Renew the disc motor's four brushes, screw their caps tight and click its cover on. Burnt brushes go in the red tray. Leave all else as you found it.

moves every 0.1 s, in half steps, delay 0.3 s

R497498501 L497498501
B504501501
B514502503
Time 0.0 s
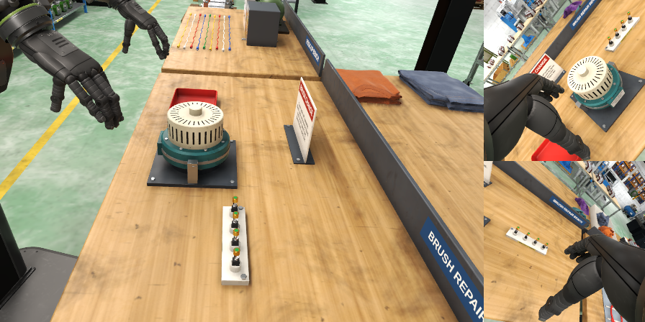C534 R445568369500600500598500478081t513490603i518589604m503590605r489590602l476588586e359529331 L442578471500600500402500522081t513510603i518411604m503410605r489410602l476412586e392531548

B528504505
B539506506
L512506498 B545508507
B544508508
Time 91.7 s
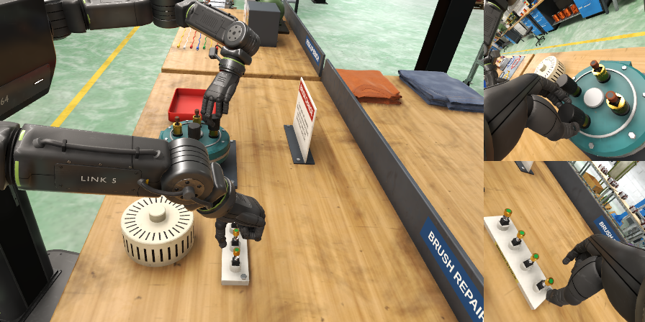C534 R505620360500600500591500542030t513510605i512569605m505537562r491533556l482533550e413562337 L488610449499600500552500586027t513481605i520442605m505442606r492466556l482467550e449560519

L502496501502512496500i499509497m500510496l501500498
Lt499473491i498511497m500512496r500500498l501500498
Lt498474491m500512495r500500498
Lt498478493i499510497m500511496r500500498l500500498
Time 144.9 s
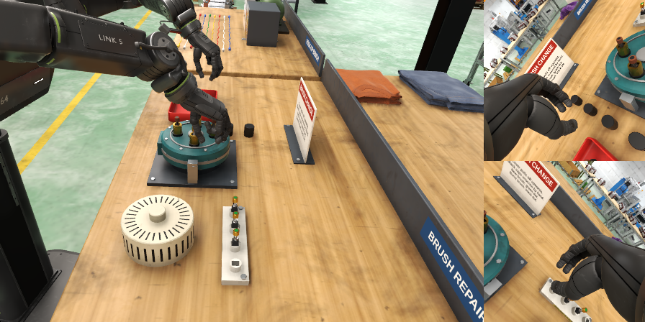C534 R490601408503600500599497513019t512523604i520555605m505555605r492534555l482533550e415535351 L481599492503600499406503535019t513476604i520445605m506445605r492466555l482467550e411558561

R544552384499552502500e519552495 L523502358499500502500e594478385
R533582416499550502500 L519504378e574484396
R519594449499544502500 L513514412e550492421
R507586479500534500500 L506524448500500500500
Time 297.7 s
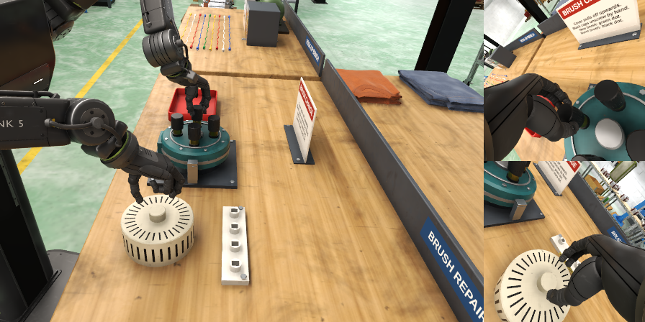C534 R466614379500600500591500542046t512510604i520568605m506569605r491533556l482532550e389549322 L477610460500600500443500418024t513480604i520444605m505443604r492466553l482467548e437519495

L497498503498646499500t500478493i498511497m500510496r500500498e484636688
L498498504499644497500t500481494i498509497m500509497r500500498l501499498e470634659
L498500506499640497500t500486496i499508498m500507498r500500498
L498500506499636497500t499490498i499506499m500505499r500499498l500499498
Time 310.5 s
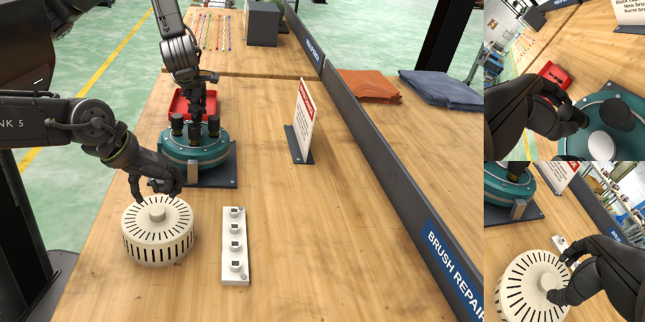C534 R466614379500600500591500542046t512510604i520568605m506569605r491533556l482532550e389549322 L476610460500600500484500401024t512479604i520444605m505443605r492466550l482467545e439522488

L497498503500510500500t500490497i499504499m500505498
L497498503500550500500t500491498m500504499
L498498504500594500500r499499499e480472537
L497498503500628500500t500484496i499506498m500507497
L497498503500642500500t501477493i498509497m499510496e488494606
L495500502499646502500e504534656
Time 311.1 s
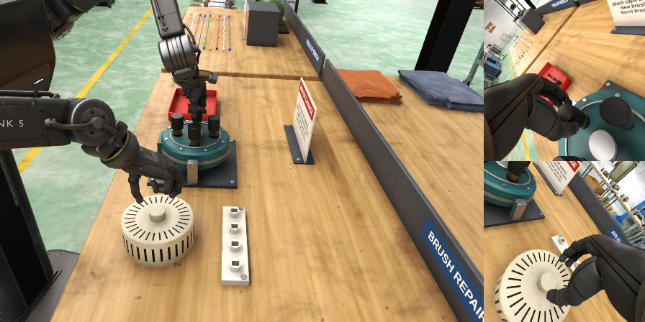C534 R466614379500600500591500542046t512510604i520568605m506569605r491533556l482532550e389549322 L477610461500600500477500403024t513480604i520444605m506443605r492465548l482465543e438521489

L497500503499648502500t500476492i498511497m499511496e510580693
L497498503498646499500i499512497e502614702
L497498503497646497500t499479493e484636693
L496498505497646497500t499481494i499511497m501510496e470640665
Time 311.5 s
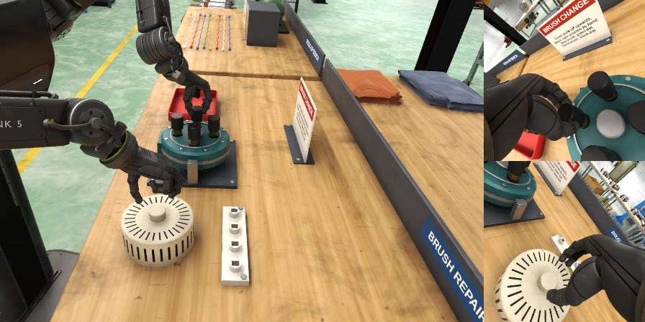C534 R466614378500600501591500542046t512510604i520568605m506569605r491533556l482532550e389549322 L476610461500600500423500437023t514479604i520444605m505444605r491464547l482465542e436519503

L498500506499644497500t499484495i499508498m501508497e464612623
L497500507498640499500t499488497i499506499m501507498
L500500506498634499500t499493498i499505499m500505499
L500500504496628498500e498534514
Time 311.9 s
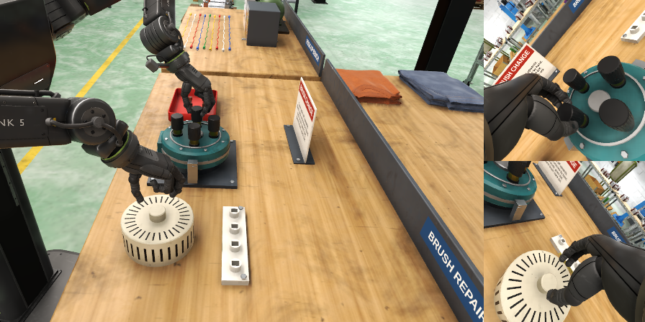C534 R466614379500600500591500542046t512510604i520568605m506569605r491533556l482532550e389549322 L476610460498600500401498515023t513479604i520444605m504443605r491464547l482465542e435538535

L500500504496626498500i499507498m500507498
L501498503496630500500t499490498i499509498m500510497
L501498503496638500500t500483495i498512497m499513496
L499500502495644502500t501478493i498515496m499515495e562540430
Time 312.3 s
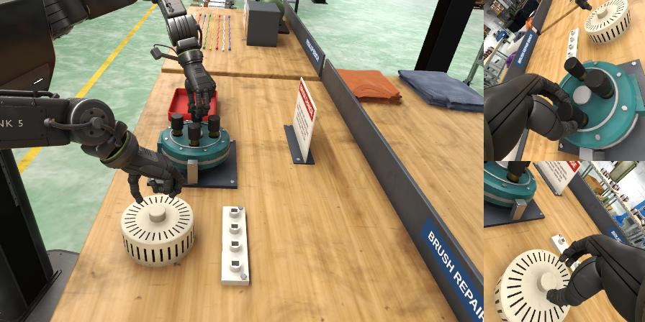C534 R466614379500600500591500542046t512510604i520568605m506569605r491533556l482532550e389549322 L476610461499600502442497581024t512478604i520442605m506441606r491464547l482465542e431548544

L499500502497646503500t501479493i498514496m499514495
L499498502497622503500t500489497i499507498m500507497e556508413
L499498502497576501500t500501500i500499500m501500500
L497498501499510502500t500501500i500498500m500499500
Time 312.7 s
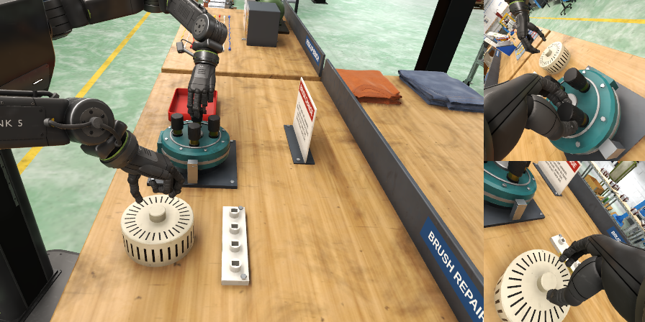C534 R466614379500600500591500542046t512510604i520568605m506569605r491533556l482532550e389549322 L476610461501600502522498597023t512478604i520443605m505442605r491464547l482465542e437556539

L497500503500442500500t500501500i500498500m500498500
L497500503500392500500t499502500i500498500m500498500e454482568
L497498503500366500500t500502500i500497500m500497500
L497498501498360499500t500503500i500497500m500496500
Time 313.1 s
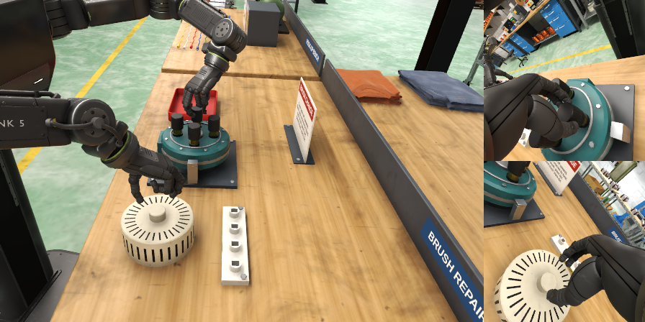C534 R466614379500600500591500542046t512510604i520568605m506569605r491533556l482532550e390549322 L476610461500600500567500574027t513480604i520441605m506441606r491464547l482465542e444557529

L498496499498364499500e449442544
L498496499496370498500t500502500m500499500e461434521
L494496498496378498500e477454508
L494496498496382498500m500501500r500501502l500501502e494494504
